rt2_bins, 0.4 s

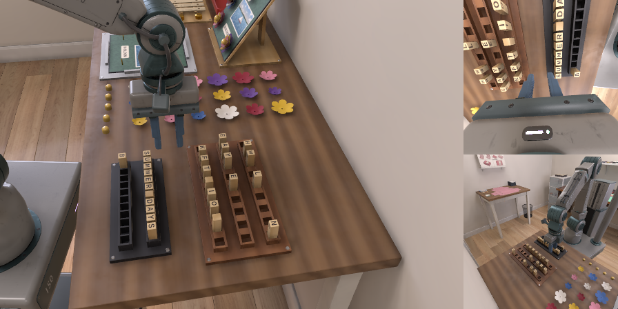R 388 109 90, 0 0 -100, -98 -19 0, 28. Camera 495 -490 611, 1 73 -68, 100 1 3

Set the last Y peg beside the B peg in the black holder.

0 187 130 128 128 127 128 190
